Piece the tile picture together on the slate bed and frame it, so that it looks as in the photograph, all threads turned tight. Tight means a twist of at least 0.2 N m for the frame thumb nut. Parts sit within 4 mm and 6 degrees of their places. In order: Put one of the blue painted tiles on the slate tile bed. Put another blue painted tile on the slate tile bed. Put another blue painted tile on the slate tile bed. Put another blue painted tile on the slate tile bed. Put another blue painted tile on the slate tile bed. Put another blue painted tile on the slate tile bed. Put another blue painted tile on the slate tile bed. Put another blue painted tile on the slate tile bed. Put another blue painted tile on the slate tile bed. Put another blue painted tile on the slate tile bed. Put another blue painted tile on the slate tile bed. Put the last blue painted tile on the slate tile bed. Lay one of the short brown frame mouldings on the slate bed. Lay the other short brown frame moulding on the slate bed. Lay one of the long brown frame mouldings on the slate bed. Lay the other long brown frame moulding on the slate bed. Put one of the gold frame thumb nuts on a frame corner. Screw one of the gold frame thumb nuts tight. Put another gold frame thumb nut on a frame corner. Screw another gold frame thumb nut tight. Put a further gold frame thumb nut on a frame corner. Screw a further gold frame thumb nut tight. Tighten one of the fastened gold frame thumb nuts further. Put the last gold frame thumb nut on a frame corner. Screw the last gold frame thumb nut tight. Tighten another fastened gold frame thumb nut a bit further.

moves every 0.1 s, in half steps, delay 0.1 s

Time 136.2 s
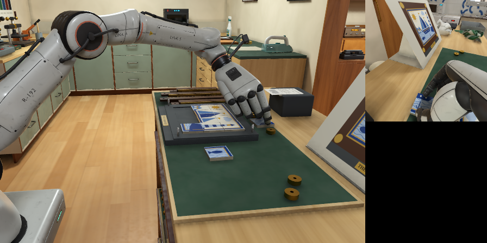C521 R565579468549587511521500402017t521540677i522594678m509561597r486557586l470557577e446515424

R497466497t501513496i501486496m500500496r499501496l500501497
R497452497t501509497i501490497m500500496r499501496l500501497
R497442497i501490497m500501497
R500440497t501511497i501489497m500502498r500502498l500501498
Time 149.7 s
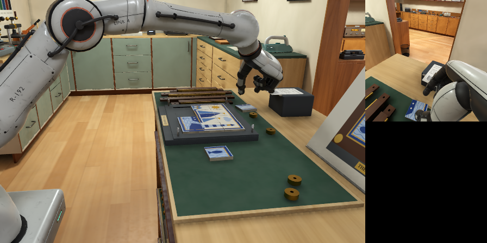C521 R562568499484587547595500532023t521535676i523597678m507562606r486557594l470556584e450509407

R499508496m499500500
hold
R499498499
hold
R497510506i500501500
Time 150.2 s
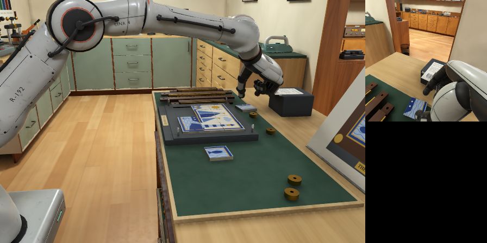C521 R562570498484587547595500532024t521535676i524598678m507562606r486557594l470556584e450509407

R494526514m499500500
R491538520
R491538520i501500500
R493528515
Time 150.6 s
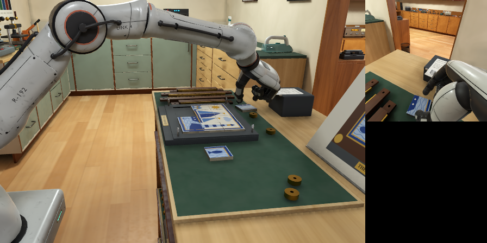C521 R561576502484587547595500532024t521535676i524598678m506562606r486557594l470556584e450510408

R494516508
R497506503
hold
R499498499
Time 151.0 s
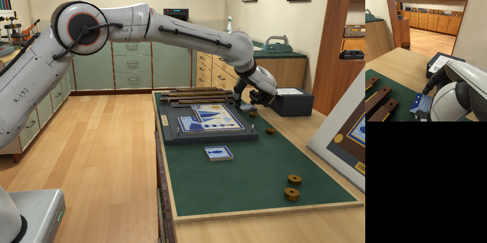C521 R560580504484587547595500532024t521535676i525598678m506562606r486557594l470556584e451511410

Rt501503500i499499500
Rt501504500i499494500
Rt500504500i499492500
Rt500503501i499497500
Rt500503501i500502500
Rt500504500i499503499
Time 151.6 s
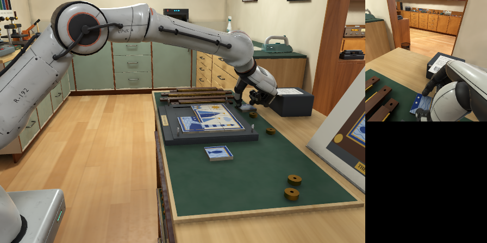C521 R560580504484587547595500532017t522539676i525594678m506561605r486557594l470556584e451511410

Rt500506498i499494498m501500499r500500499
Rt501516495i500482495m501500496r500500496l500501497
Rt502523493i502475493m501500495l501501496
Rt502523493i502477493m501500495r500500496
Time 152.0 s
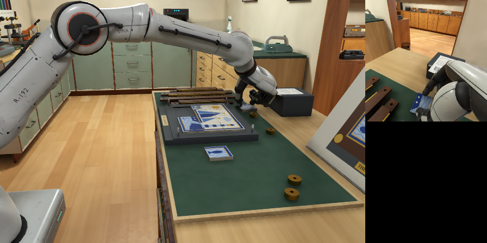C521 R560580504484587547595500532003t522549674i525584675m507561602r486557592l470556582e451511410

Rt501514495i501488496m501500496r500500496l501501497
Rt498484505i496517506m501500500r500500499l501500500
R497496497i497515506m500500503r500500503l500499502
Rt499486504i497513504m501500503r500500503l499500504
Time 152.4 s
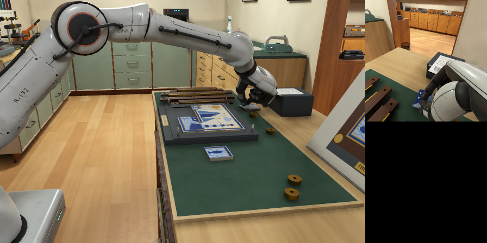C521 R560580504484587547595500532000t522557672i525577674m508562599r486557588l470557579e451511410

Ri498504501m500500503r500500503l500500503
R499496499m500500503r500500503l500500502
Ri498503500m500500503
R499492499l500499501
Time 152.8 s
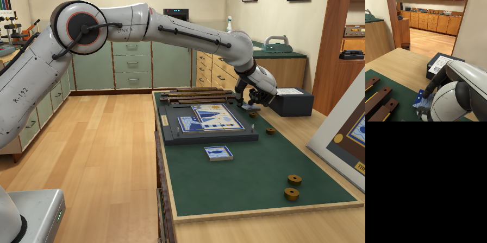C521 R560579504484587547595500532011t521543676i522589678m509561604r486557593l470556584e450510409

R499482499m499501502
R499464499i501500500
R497450497
R497438497i501499500
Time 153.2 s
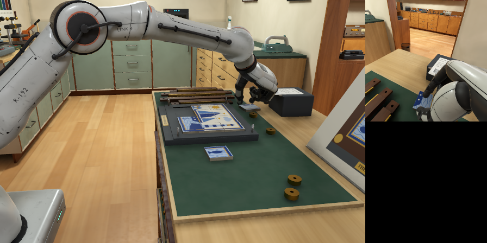C521 R560576504484587547595500532012t521543676i522591678m508562606r486557594l469555584e450510409

R499442499
R499464499
R499490499500500500500m499500500
hold
